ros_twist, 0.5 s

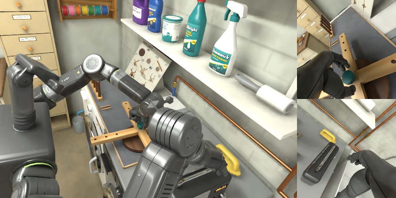R 439 -401 333, 0 0 -100, 100 0 0, 96, tips 15 -12 123, 21 106 124, 4 106 125, -13 107 122, -28 104 102. L 502 31 115, 2 0 -100, 8 -100 0, 46, tips 15 -16 124, 23 -77 126, 6 -77 126, -10 -40 66, -22 -39 59. Base. Camera 167 -611 762, 41 72 -57, 89 -44 8

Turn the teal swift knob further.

right_twist: {linear: {x: -0.001, y: 0.000, z: 0.000}, angular: {x: 0.00, y: 0.00, z: 0.00}}
right_gripper: {position: 0.096}
right_thumb: {thumb_x: 0.000, thumb_y: 0.000, thumb_z: 0.000}
right_index: {index_x: 0.000, index_y: 0.000, index_z: 0.000}
right_middle: {middle_x: 0.000, middle_y: 0.000, middle_z: 0.000}
right_ring: {ring_x: 0.000, ring_y: 0.000, ring_z: 0.000}
right_little: {little_x: 0.000, little_y: 0.000, little_z: 0.000}
left_twist: {linear: {x: -0.001, y: 0.001, z: 0.001}, angular: {x: 0.00, y: 0.01, z: 0.22}}
left_gripper: {position: 0.046}
left_thumb: {thumb_x: 0.000, thumb_y: 0.000, thumb_z: 0.000}
left_index: {index_x: 0.000, index_y: 0.000, index_z: 0.000}
left_middle: {middle_x: 0.000, middle_y: 0.000, middle_z: 0.000}
left_ring: {ring_x: 0.000, ring_y: 0.000, ring_z: 0.000}
left_little: {little_x: 0.000, little_y: 0.000, little_z: 0.000}
cmd_vel: {linear: {x: 0.000, y: 0.000}, angular: {z: 0.000}}
